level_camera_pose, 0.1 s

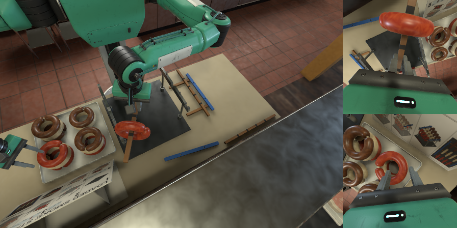R -503 720 163, 39 92 -3, -29 9 -95, 50. L -90 524 306, -1 100 0, -100 -1 7, 13. Base. Camera 864, 6 88 48, 100 -7 0
R374680291539592497471509405050 L478631327499600500400499507013 B500500500

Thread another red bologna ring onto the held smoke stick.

R374684290535594496470507405050 L477631327499600499405499469000
